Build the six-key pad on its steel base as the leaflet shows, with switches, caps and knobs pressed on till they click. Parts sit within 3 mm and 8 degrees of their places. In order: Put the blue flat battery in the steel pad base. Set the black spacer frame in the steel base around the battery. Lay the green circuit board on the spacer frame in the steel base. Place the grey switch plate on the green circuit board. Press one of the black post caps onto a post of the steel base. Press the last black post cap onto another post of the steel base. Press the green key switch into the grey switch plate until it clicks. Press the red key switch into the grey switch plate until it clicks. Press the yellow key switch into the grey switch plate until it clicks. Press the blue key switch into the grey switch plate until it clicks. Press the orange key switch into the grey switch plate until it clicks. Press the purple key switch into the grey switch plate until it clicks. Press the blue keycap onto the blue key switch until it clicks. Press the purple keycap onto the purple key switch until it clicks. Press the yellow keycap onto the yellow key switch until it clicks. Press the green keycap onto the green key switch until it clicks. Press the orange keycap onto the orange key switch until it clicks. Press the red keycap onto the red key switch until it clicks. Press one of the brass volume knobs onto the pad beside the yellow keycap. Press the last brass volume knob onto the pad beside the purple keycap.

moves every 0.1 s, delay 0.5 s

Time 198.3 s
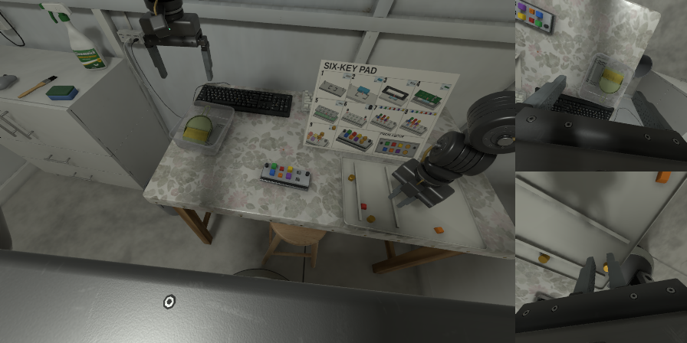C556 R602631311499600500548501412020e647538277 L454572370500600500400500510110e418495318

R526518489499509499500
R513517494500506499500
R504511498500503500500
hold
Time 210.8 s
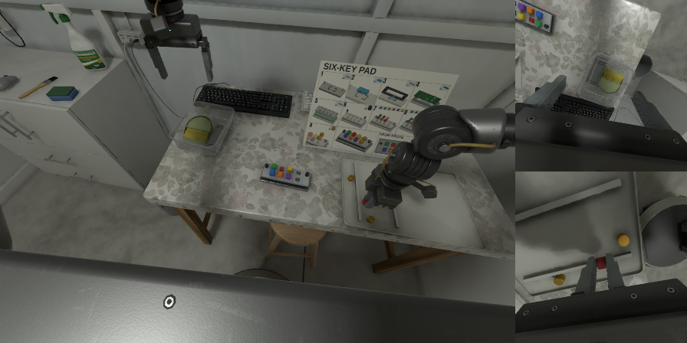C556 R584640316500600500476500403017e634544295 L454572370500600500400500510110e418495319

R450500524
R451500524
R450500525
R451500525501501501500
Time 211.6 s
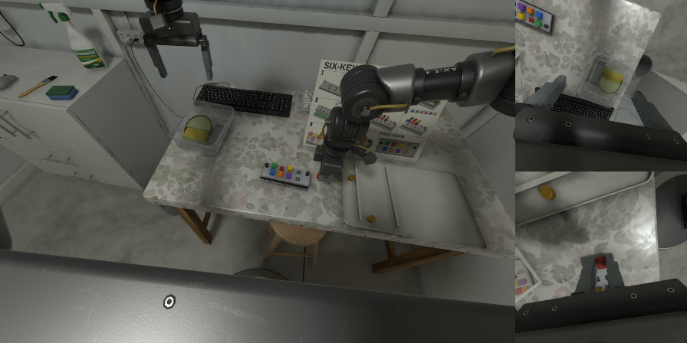C556 R547632334500600500476500403017e602537317 L454571370500600500400500509110e419495318

R485511508
R495508503
R499503501
R500500500
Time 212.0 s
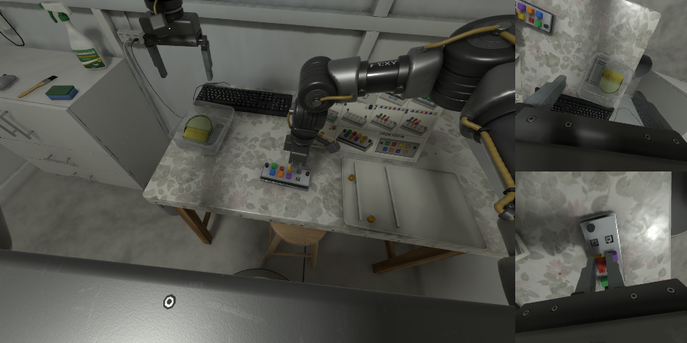C557 R527632344500600500475500403017e581539323 L454571370500600500400500510110e419495318

hold
hold
R500502500
R500505500
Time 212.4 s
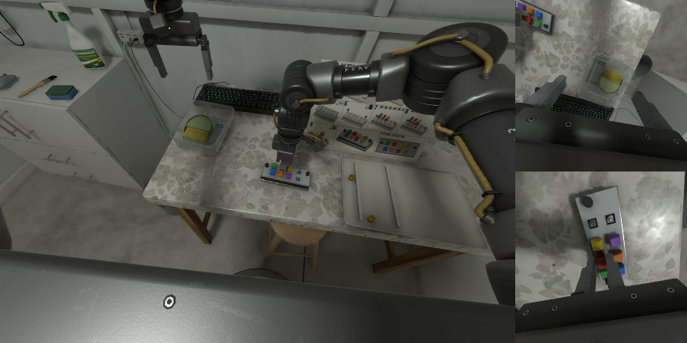C557 R521636347500600500475500403017e572542324 L454571370500600500400500510110e419495318

R500507500
R500507500
R500511500
R500515500
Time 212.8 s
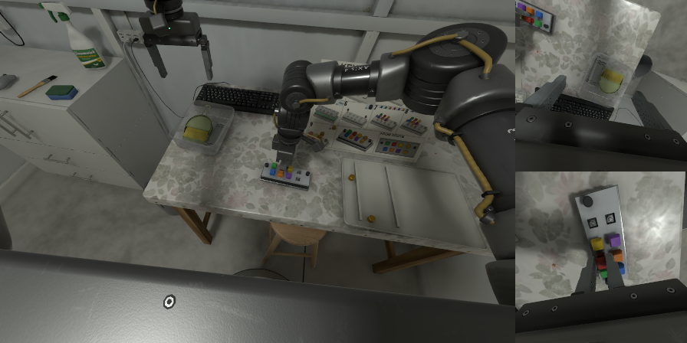C557 R521636347500600500475500403017e572542324 L454571370500600500400500510110e419495318

R500515500
R500514500
R500507500
R500501500
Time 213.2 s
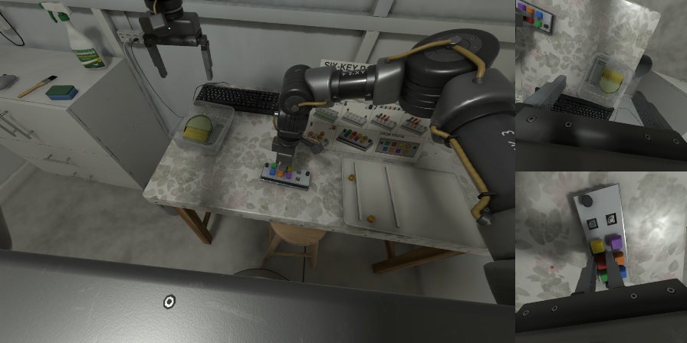C557 R521639347500600500475500403017e572544324 L454571370500600500400500510110e419495318

R500500500
hold
hold
hold
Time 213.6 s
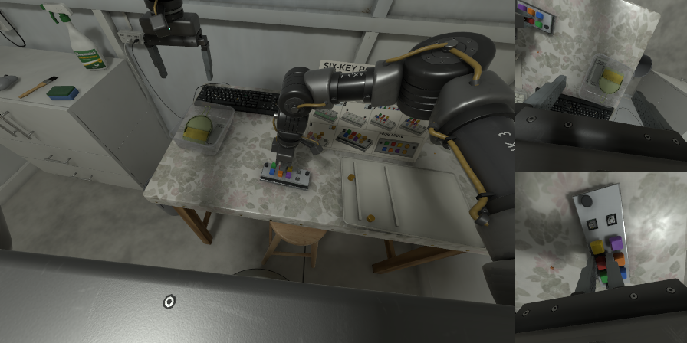C556 R521639348500600501475501403017e571545325 L454571371500600500400500510110e419495319

hold
R500500500500500500510
R500500500500500500503
hold
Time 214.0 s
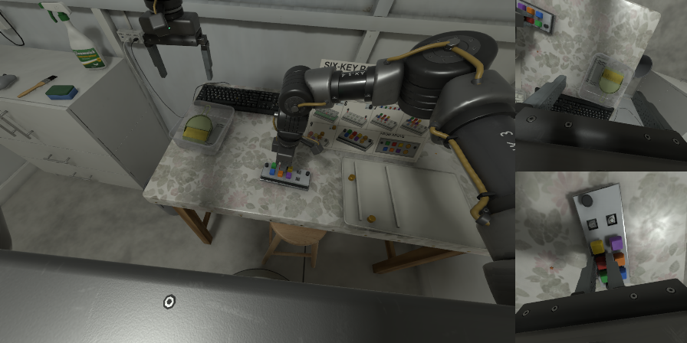C556 R521639347500600500475500403017e572544325 L454571370500600500400500510110e419495318

R500500498500500500500
hold
R500500500
hold
hold
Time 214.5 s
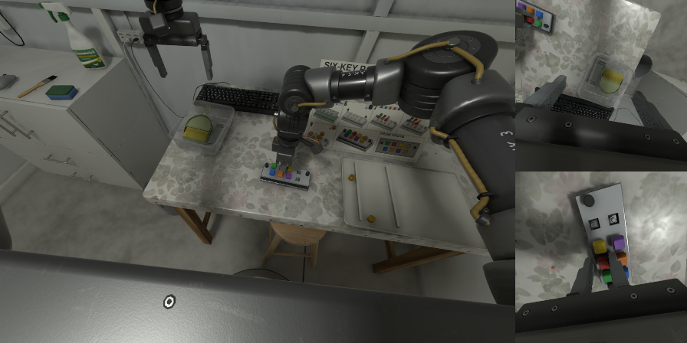C557 R521639347500600500475500403022e572544324 L454571370500600500400500510110e419495318

hold
R500487500
R501476500
R509477499500499500500
R519488497
R533494497500498500500e530491495
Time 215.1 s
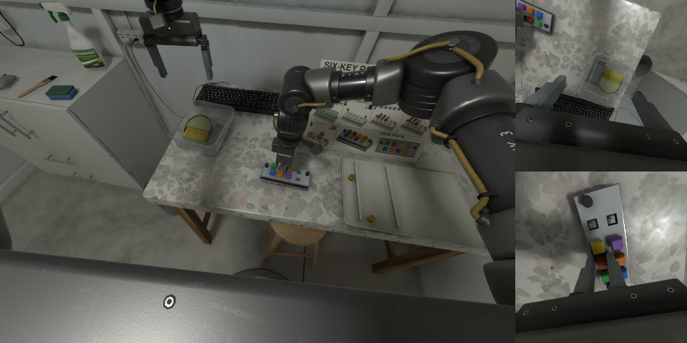C557 R521639347500600500475500403020e572544324 L454571370500600500400500510110e419495318

R543497497500497500500e539491492
R552499496499496500500e545493489
R555500494499496500500
R557500494500497500500
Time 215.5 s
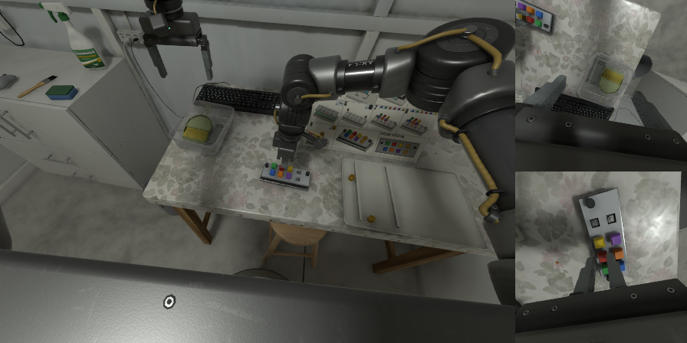C557 R523632347500600500475500403020e574540324 L454571370500600500400500510110e419495318

R555500495500497500500
R556501495500496500500
R555502495500496500500e540497478
R550507495500497500500e533500480
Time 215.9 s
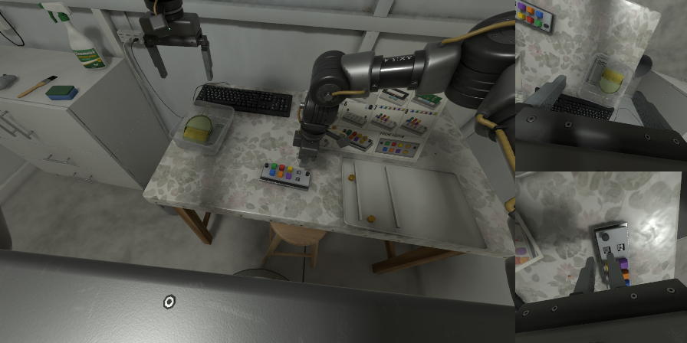C557 R539631346500600500479500402020e589537321 L454572370500600500400500510110e419495318

R542512496500497500500
R528516497
R514516499500499499500
R505510500500499499500
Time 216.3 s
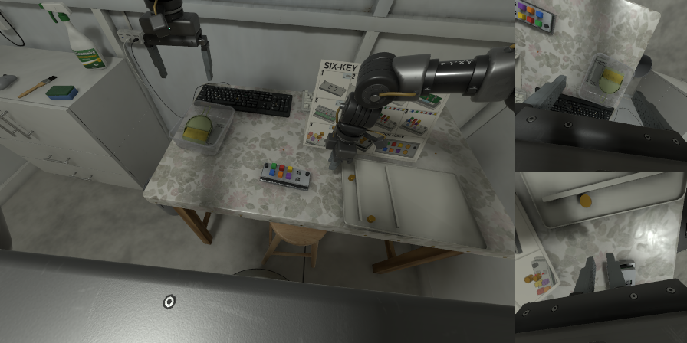C557 R562631344500600500484500401020e609536313 L454571370500600500400500510110e419495318

R501504500
hold
hold
R500502500500500500507
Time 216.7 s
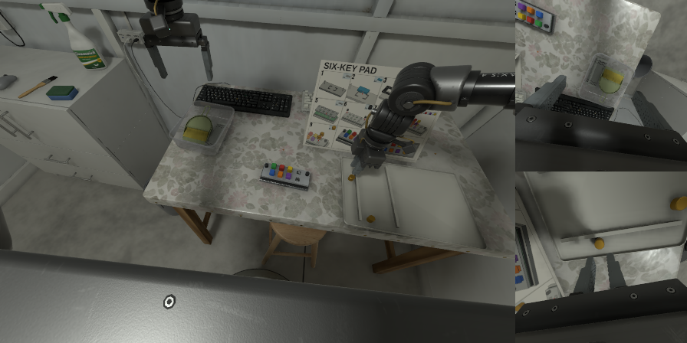C556 R580635342499600500489500401020e620538306 L454572370500600500400500510110e418495319

R500505500
R500507500
R500507500
R500506500
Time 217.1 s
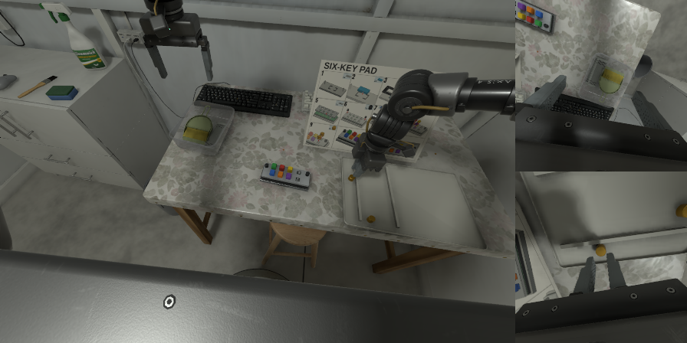C557 R581638342500600500489500401020e621540306 L454572370500600500400500510110e419495318

R500506500
R500507500
R500507499
R500508499
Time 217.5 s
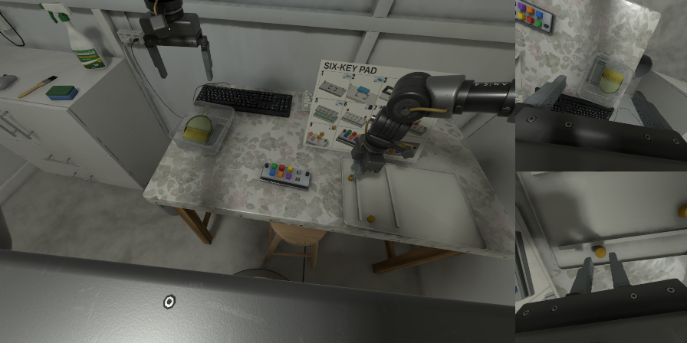C557 R581640342500600500490500401027e621541306 L454572370500600500400500510110e419495318

R500509500
R500509500
R500507500
R499504500
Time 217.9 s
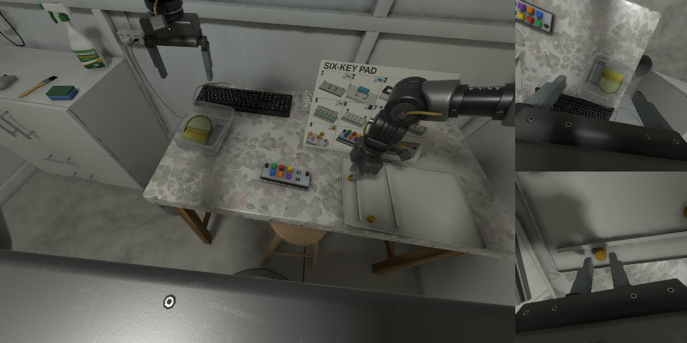C557 R581643342500600500489500401027e620543307 L454572370500600500400500510110e419495318

hold
R500500500
hold
R500500500500500500473
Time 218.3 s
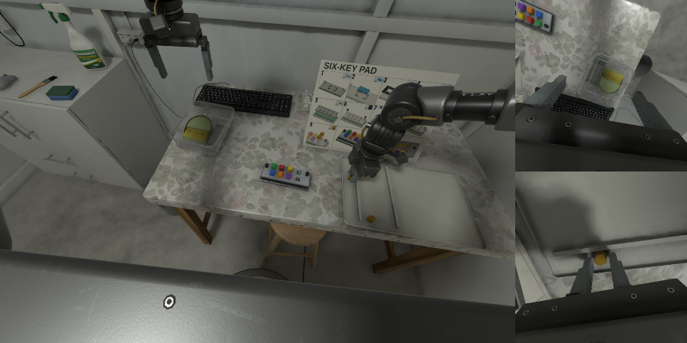C557 R581646342500600500489500401027e620545307 L454572370500600500400500510110e419495318

hold
hold
hold
hold
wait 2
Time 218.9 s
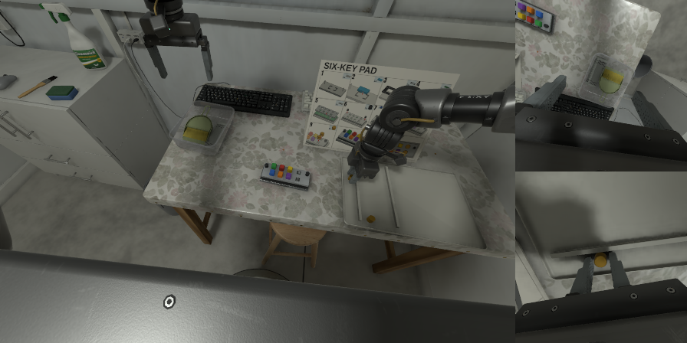C557 R581648342500600500489500401027e620546307 L454572370500600500400500510110e419495318

hold
R500491500
R499481500
R493470500500499500500e497477500
R485466500500498500500
R471470501500497500500
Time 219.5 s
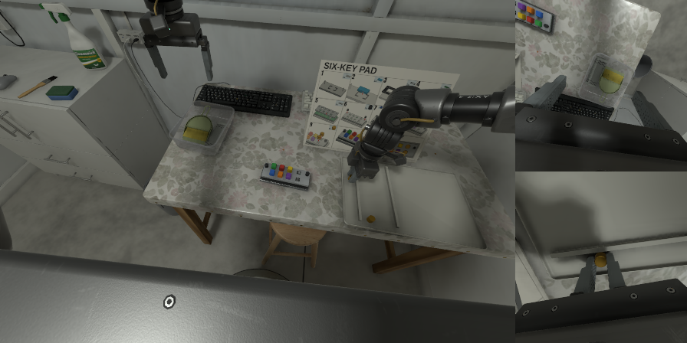C557 R581648342500600500489500401019e620546307 L454572370500600500400500510110e419495318

R457478502499497500500
R450489502499497500500
R447496502500497500500
R445500502500497500500
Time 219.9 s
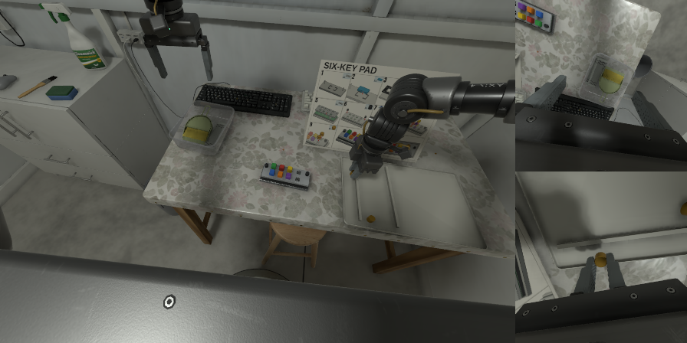C557 R579639342500600500490500400019e620541307 L454571370500600500400500510110e418495318

R446501502500497500500e455501519
R450503502500497501500e456502516
R457506501500497500500
R471511501500497500500
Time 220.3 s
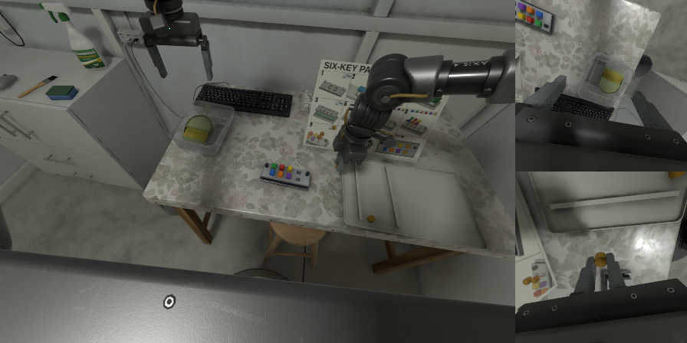C557 R562631343500600500495500400019e610535312 L454571370500600500400500510110e419495318

R484513500
R495508500
R499503500
hold
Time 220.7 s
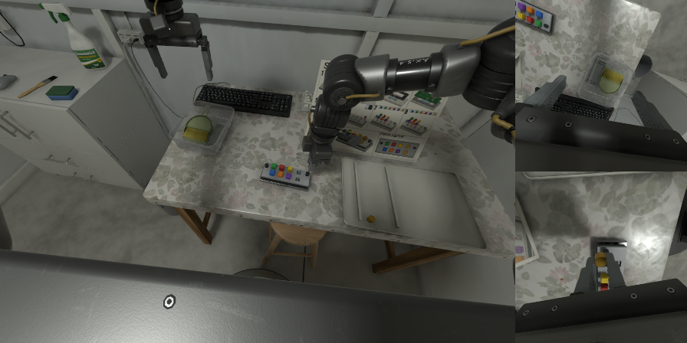C557 R540632344500600500499500400019e592536320 L454572370500600500400500510110e419495318

hold
hold
R500502499
R501504499
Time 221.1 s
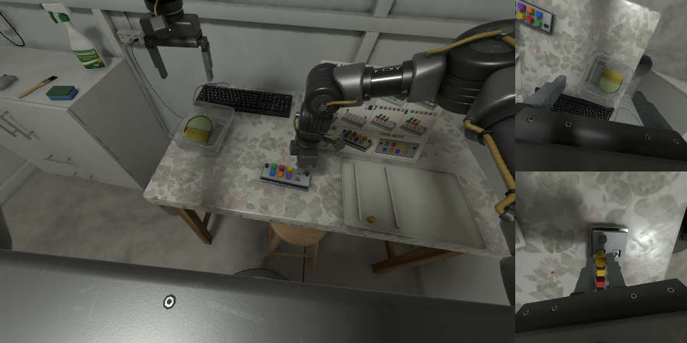C557 R534636344500600500501500400019e584540322 L454572370500600500400500510110e418495318

R501506499
R500505500
R500505500
R500505499
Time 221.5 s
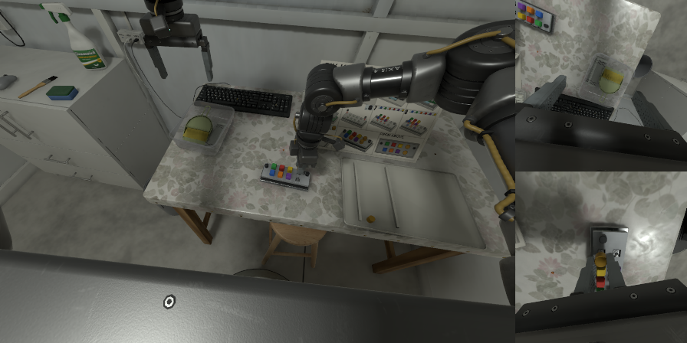C557 R534636344500600500501500400019e584540322 L454572370500600500400500510110e419495318

hold
R500501500
hold
hold
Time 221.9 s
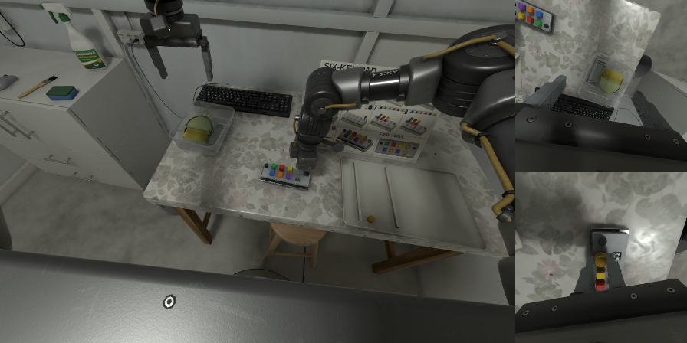C557 R534638344500600500501500400019e584542323 L454572370500600500400500510110e419495318

R500507500
R500513500
R500512499
hold
R501506499
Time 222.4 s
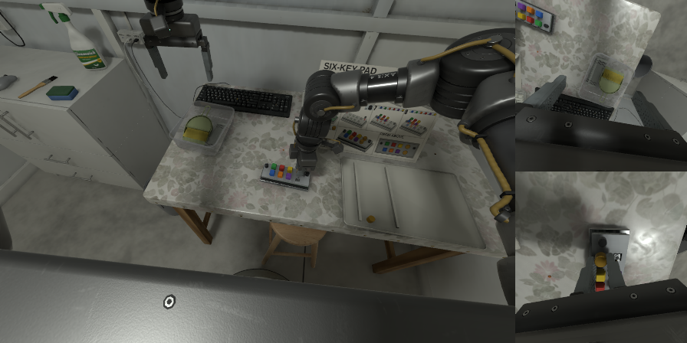C557 R534640343500600500501500400019e584543323 L454572370500600500400500510110e419495318

R501501499
R501500499
R501500500500500500500
hold
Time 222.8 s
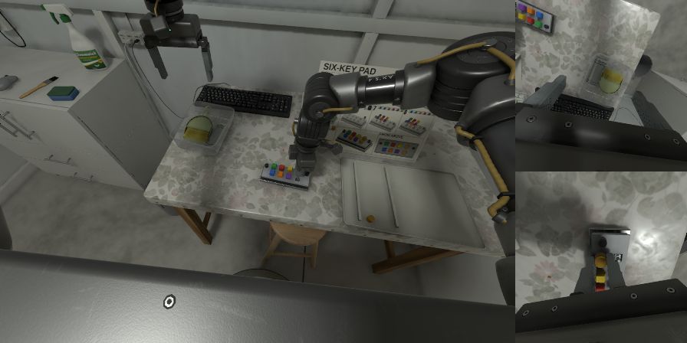C556 R534641344500600501501501400019e584544324 L454572371500600500400500510110e419495319

R500500500
R500500500500500500510
R500500500500500500503
hold
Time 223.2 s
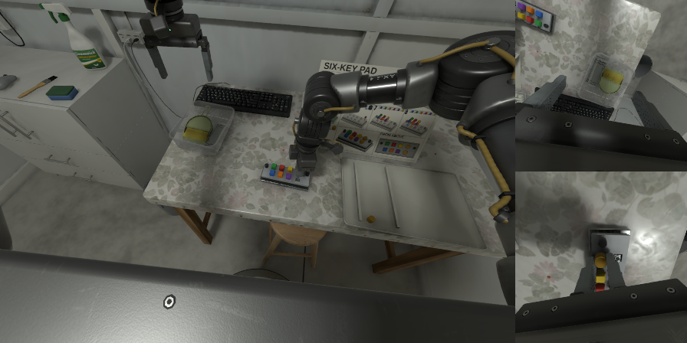C557 R534640343500600500501500400019e584543323 L454572370500600500400500510110e418495318

hold
hold
hold
hold
hold
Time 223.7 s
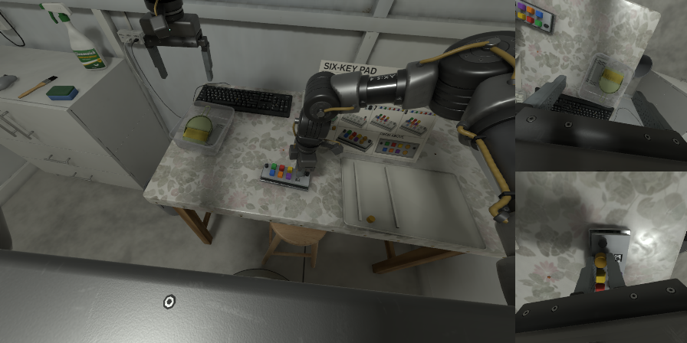C557 R534640344500600500501500400019e584544323 L454572370500600500400500510110e419495318

R500496499
R500492499
R501489500
R501489500
R501490500
R501492500
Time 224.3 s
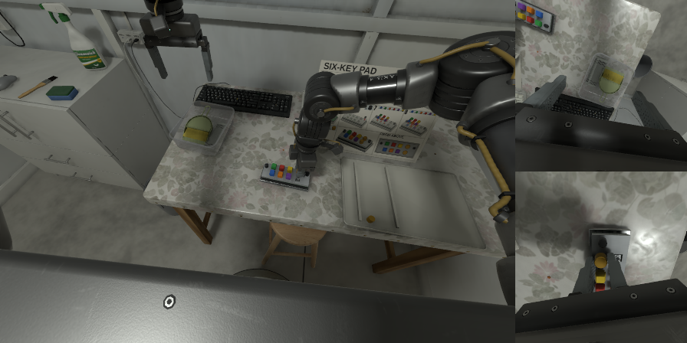C557 R534640343500600500501500400022e584544323 L454572370500600500400500510110e419495318

hold
hold
R500500500
hold
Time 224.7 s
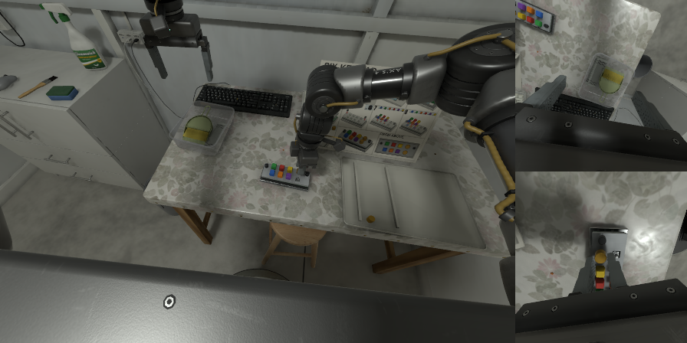C557 R534636343500600500501500400022e585541322 L454572370500600500400500510110e419495318

R500500500500500500478
hold
hold
hold
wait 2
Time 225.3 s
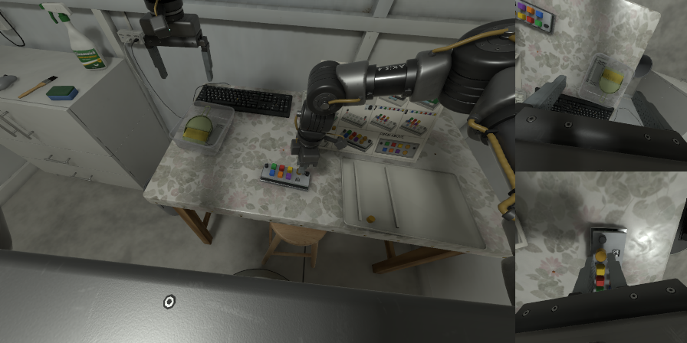C557 R535635343500600500501500400022e585540322 L454572370500600500400500510110e419495318

R500504500
R500508500
R500509500
R500508500e500501500
R500510500
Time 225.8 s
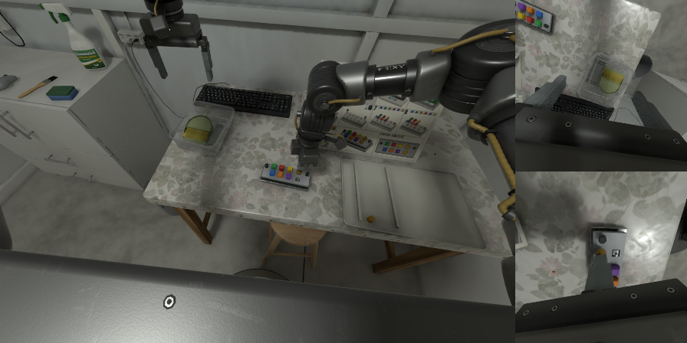C557 R535635343500600500501500400000e585540322 L454572370500600500400500510110e419495318

R500515500
R500516500
R501514500
R501506500
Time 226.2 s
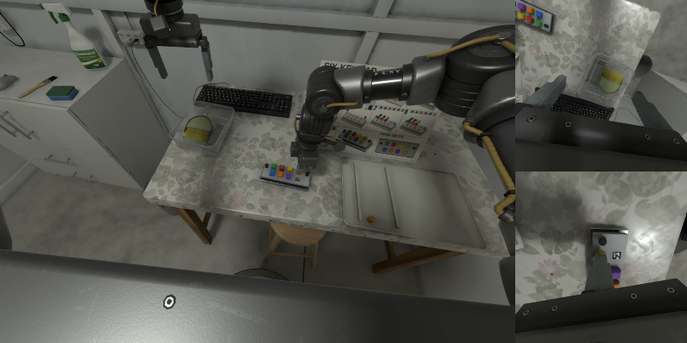C557 R534637344500600500501500400000e585541322 L454572370500600500400500510110e418495318

R501498500
R501496500
R500496499
hold
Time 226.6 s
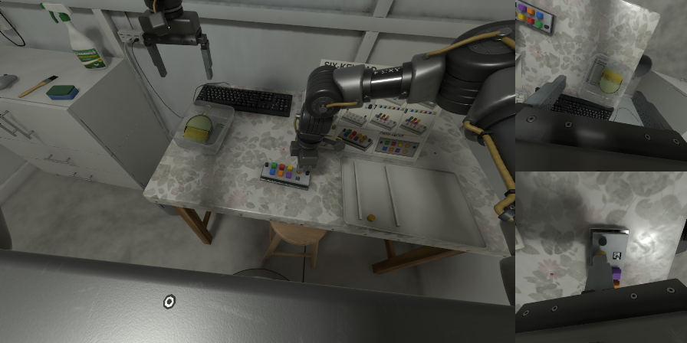C556 R535637345500600501501501400000e584540324 L454570371500600501400500509110e419495319

hold
R500487501500500500527
R501477500
R507478495500498500500
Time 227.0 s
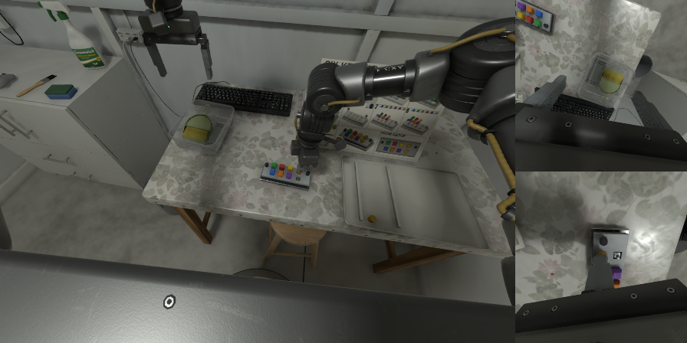C557 R535636343500600500501500400000e585539322 L454571370500600500400500510110e419495318

R514487488500495500500
R525494481500493500500
R533497476500491500500
R539499472500489500500e538494485
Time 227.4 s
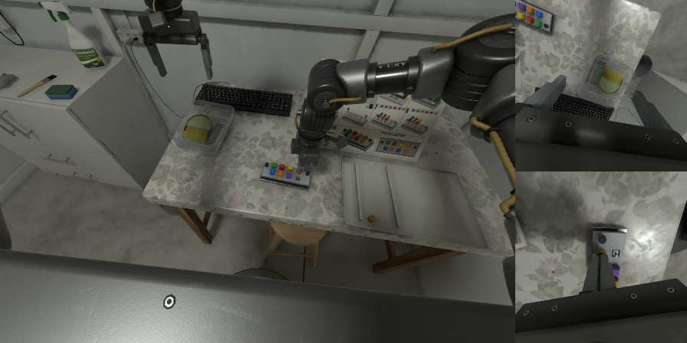C557 R534632343500600500501500400009e585538322 L454571370500600500400500510110e419495318

R541499469499488500500e540494482
R542500467499487500500e541497479
R542501467500487500500e544499475
R542500469500488500500e541498473
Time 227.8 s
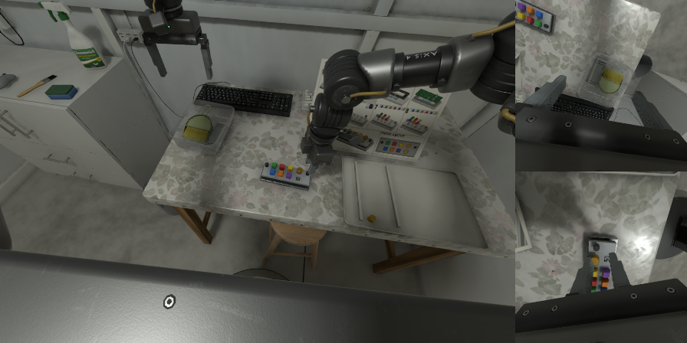C557 R542627338500600500509500400027e592533319 L454571370500600500400500510110e419495318

R543500468500488500500
R542502468499488500500
R541506468499488499500
R536514473500488499500
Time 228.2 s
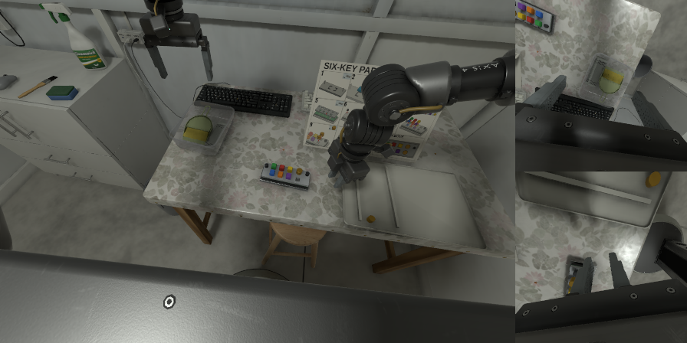C556 R559628325500600500526500404027e609532312 L454572370500600500400500510110e419495319

R529520478500489500500
R517522487500492500500
R508518495500495500500
R502511499
